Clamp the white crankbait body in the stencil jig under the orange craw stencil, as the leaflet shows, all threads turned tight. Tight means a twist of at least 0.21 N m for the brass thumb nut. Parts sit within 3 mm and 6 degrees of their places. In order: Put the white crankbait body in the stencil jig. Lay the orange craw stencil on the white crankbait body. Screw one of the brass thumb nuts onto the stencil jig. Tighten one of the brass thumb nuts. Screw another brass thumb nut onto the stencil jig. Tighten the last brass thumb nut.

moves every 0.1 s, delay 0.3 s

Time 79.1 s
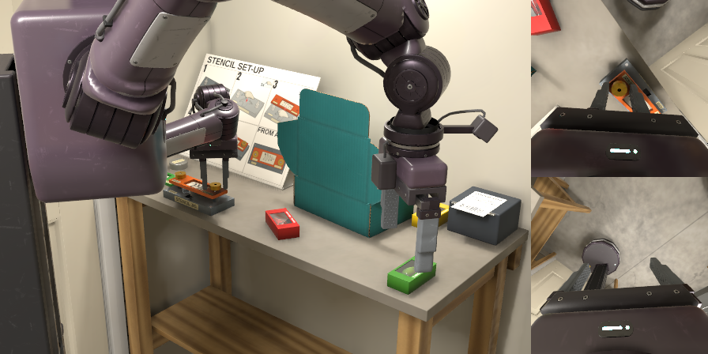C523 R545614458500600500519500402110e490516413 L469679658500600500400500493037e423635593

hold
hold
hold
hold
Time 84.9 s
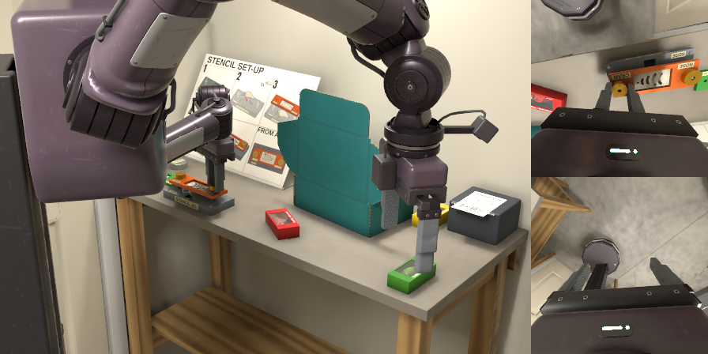C523 R545614458500600500519500402110e490516413 L470679658500600500454500589027e427638585

L498500500500557500500
L498500500500556500500
L499500501500556500500
L499500501500556500500
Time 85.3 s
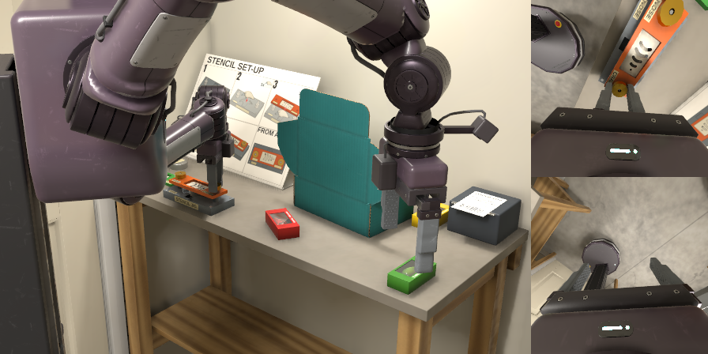C523 R545614458500600500519500402110e490516413 L470679658500600500538500592026e430639580

L499500501500553500510
L499500501500533501509
L499500501500512501500
L499500501500503500500
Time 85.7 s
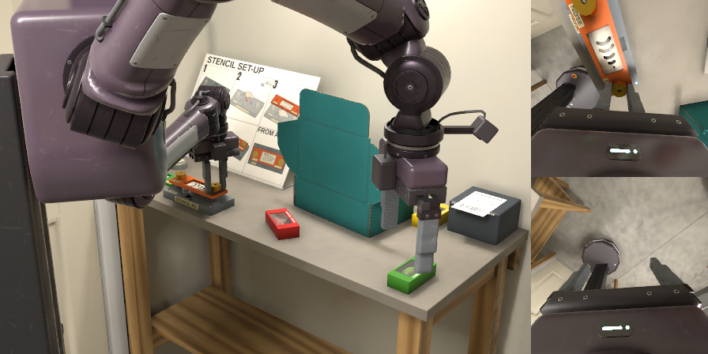C523 R544614458500600500519500402110e490516413 L470679658500600500595500531026e434639576

hold
hold
hold
hold
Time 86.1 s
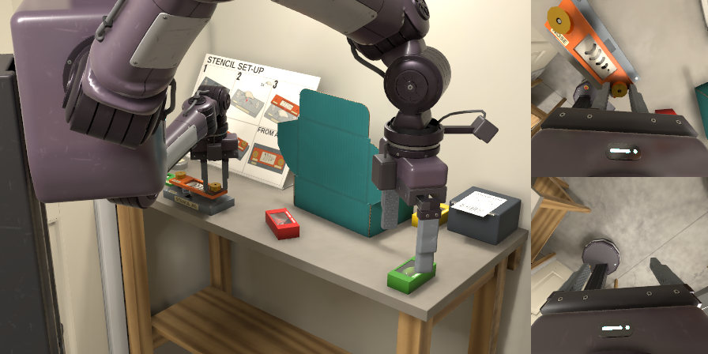C523 R545614458500600500519500402110e490516413 L469679658500600500599500510035e436640575

hold
L499499499500475500500
L499499500500451500500
L499499500500444500500
L499500499500444500500
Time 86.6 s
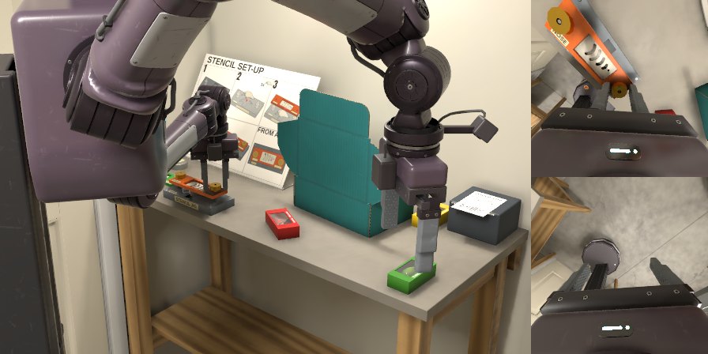C523 R545614458500600500519500402110e490516413 L469679658500600500599500511035e436640575

L499500499500444500500e494499507
L499499499500443500500
L499499500500443499500
L499499500501443499500
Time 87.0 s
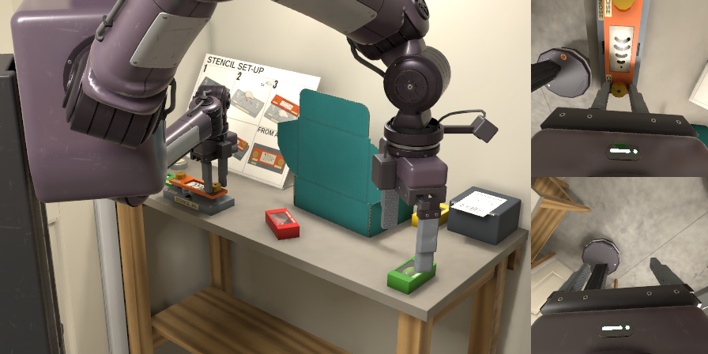C523 R545614458500600500519500402110e490516413 L470679658500600500561500579035e431639578

L499499500500443500500
L499500499500444500500
L499499499500444500500
L499499500500444500500
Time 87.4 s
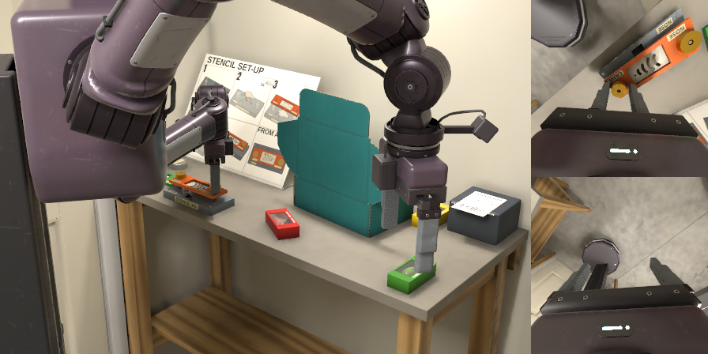C523 R545614458500600500519500402110e490516413 L469679658500600500478500598035e428638582

L499499500500444500500
L499499500500446500485
L499500499500462500500
L499500499500482500500
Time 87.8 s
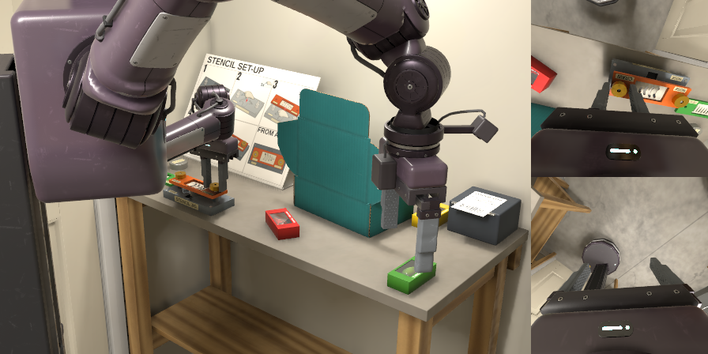C523 R545614458500600500519500402110e490516413 L469679658500600500412500547035e425637589

L499499499500498500500
L499499499500510500500
L499499500500530500500
L499499500500548500500
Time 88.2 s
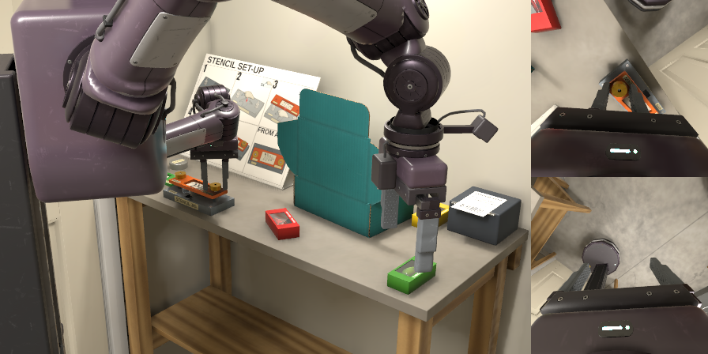C523 R545614458500600500519500402110e490516413 L469679658500600500400500491035e423635593

L499499500500556500500
L499499500500557500490
L499499500500556500500
L499499500500556500500
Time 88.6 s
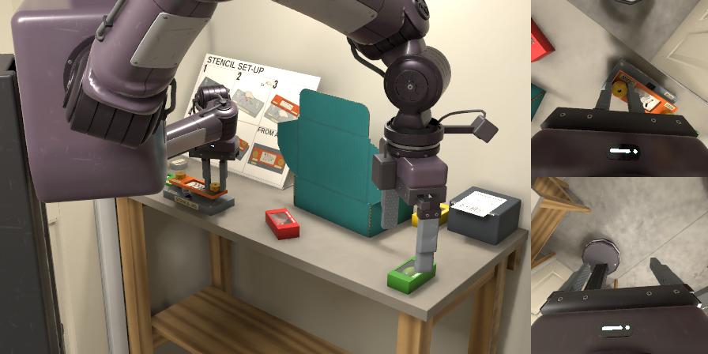C523 R545614458500600500519500402110e490516413 L470679658500600500406500533027e424636590

L498499500500556500500
L498499500500556500500
L498499500500556500500
L498499500500556500500
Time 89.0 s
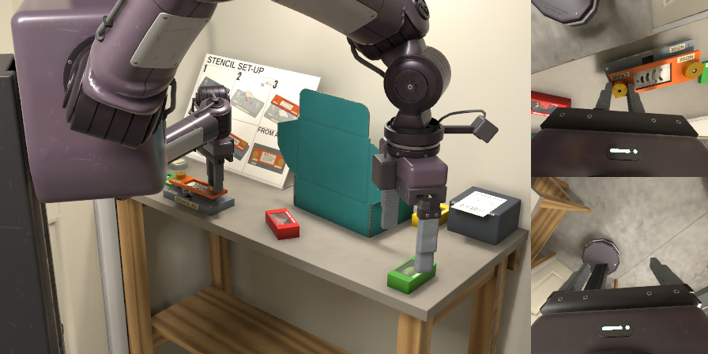C523 R545614458500600500519500402110e490516413 L470679658500600500464500593026e428638584

L498499500500556500500
L498499500500557500500
L499499500500556501500
L499499500500552501510
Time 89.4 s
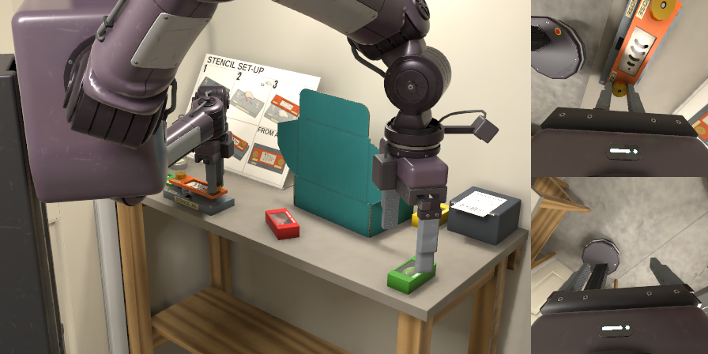C523 R545614458500600500519500402110e490516413 L470679658500600500548500588026e431639578

L499499500500533500509
L498499500500513500500
hold
L499500500
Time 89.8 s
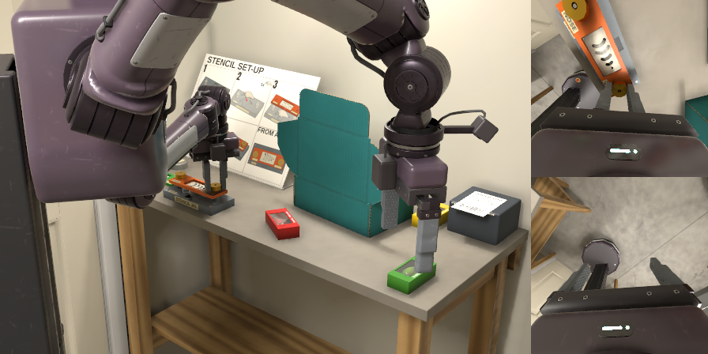C523 R545614458500600500519500402110e490516413 L470679658500600500597500522026e435640575

hold
hold
hold
hold
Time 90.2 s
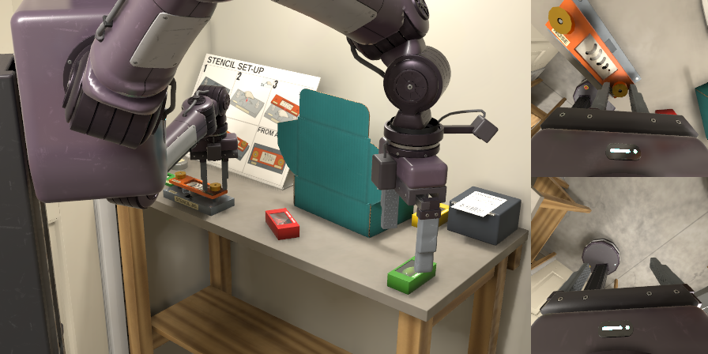C523 R545614458500600500519500402110e490516413 L469679658500600500599500511035e436640575

L499499499500476500500
L499499500500451500500
L499499500500444500500
L499500499500444500500
L499500499500443500500
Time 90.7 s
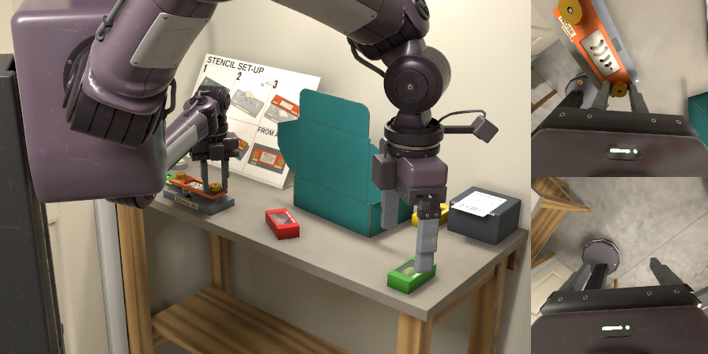C523 R545614458500600500519500402110e490516413 L469679658500600500593500536035e435640575

L499500500500443500500
L500499500500444499500e495498508
L499499500500444500500
L499500499500443500500
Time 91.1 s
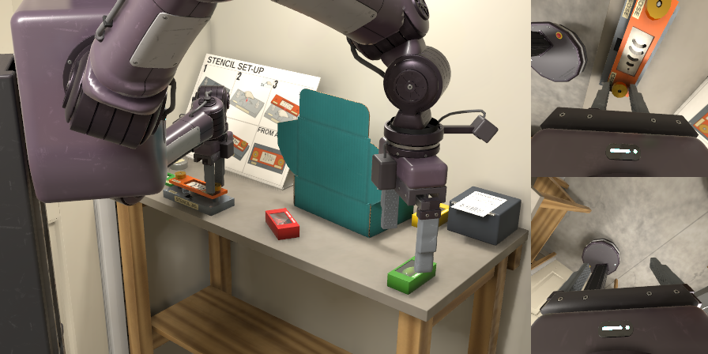C523 R545614458500600500519500402110e490516413 L469679658499600500532500595035e430639579

L499499499501443500500
L499499500500444500500
L499500500500444500500
L499500499500444500500
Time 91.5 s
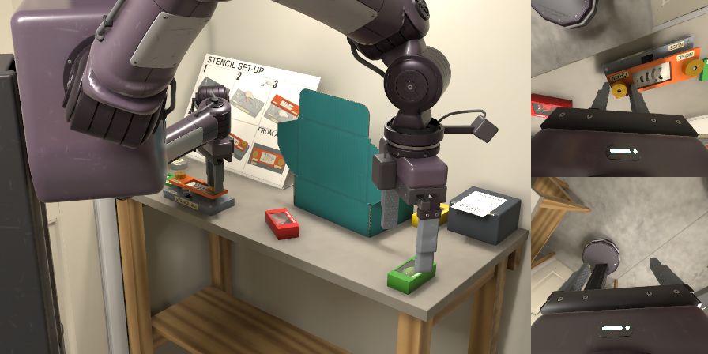C523 R545614458500600500519500402110e490516413 L470679658500600500448500585035e427638584

L499499499500447500485
L499499500500463500500
L499499500500481500500e501500500
L499499499500497500500
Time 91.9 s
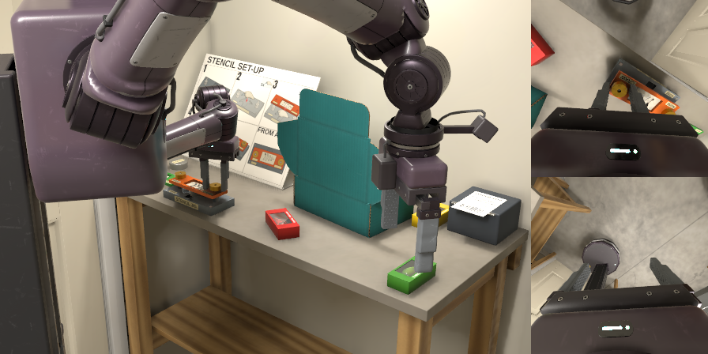C523 R545614458500600500519500402110e490516413 L469679658500600500401500516035e424636591

L499499499500511500500
L499499499500531500500
L499499499500548500500
L499499499500555500490
